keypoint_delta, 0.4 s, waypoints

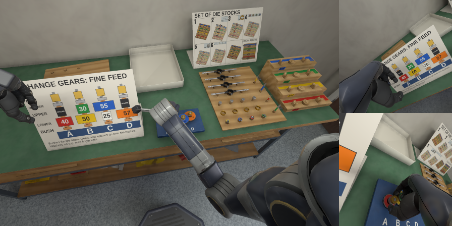R -15 624 412, 1 100 -1, 13 1 99, 14, tips 14 27 124, 15 68 126, 6 43 73, -10 40 65, -21 39 59. L -345 335 241, 0 100 0, 25 0 -97, 14, tips 15 -27 124, 15 -67 126, 7 -44 74, -10 -40 66, -21 -39 59. Base. Head -14 54. Camera 683, 0 81 58, 100 0 0

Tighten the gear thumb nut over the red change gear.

R500499501522501510476501489t499500500i500500500m500500501r500500501l500500501 L500500500498500505501500496t500500500i500501500m500501500r500500500l500500499 B500500500
